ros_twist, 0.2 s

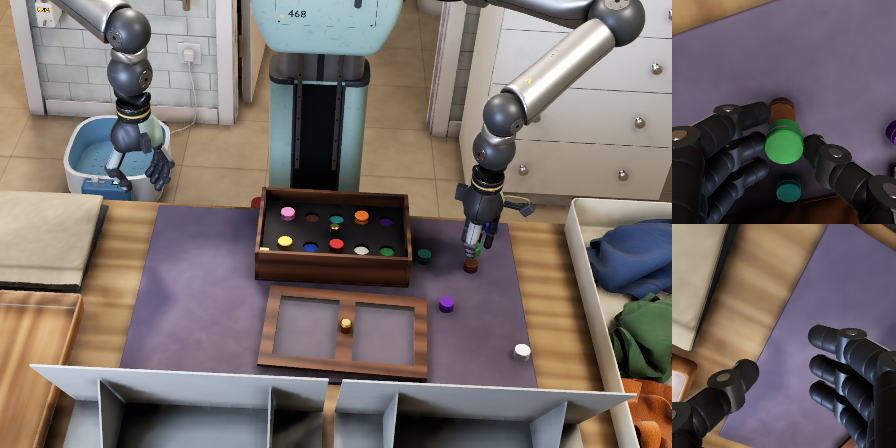R 397 -337 185, 0 0 -100, -50 87 0, 35, tips 0 -27 145, 23 26 147, 0 26 147, -23 25 147. L 426 306 80, -1 0 -100, 93 -38 -1, 23, tips 0 21 145, 23 -18 147, 0 -20 147, -23 -18 147. Base. Camera 1822 -46 1314, -76 4 -65, 1 100 6

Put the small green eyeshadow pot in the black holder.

right_twist: {linear: {x: 0.000, y: 0.000, z: 0.000}, angular: {x: 0.00, y: 0.00, z: 0.00}}
right_gripper: {position: 0.035}
right_thumb: {thumb_x: 0.000, thumb_y: 0.000, thumb_z: 0.000}
right_index: {index_x: 0.000, index_y: 0.000, index_z: 0.000}
right_middle: {middle_x: 0.000, middle_y: 0.000, middle_z: 0.000}
right_ring: {ring_x: 0.000, ring_y: 0.000, ring_z: 0.000}
left_twist: {linear: {x: -0.002, y: -0.112, z: 0.136}, angular: {x: -0.01, y: -0.01, z: 0.60}}
left_gripper: {position: 0.008}
left_thumb: {thumb_x: 0.000, thumb_y: 0.000, thumb_z: 0.000}
left_index: {index_x: 0.000, index_y: 0.000, index_z: 0.000}
left_middle: {middle_x: 0.000, middle_y: 0.000, middle_z: 0.000}
left_ring: {ring_x: 0.000, ring_y: 0.000, ring_z: 0.000}
cmd_vel: {linear: {x: 0.000, y: 0.000}, angular: {z: 0.00}}
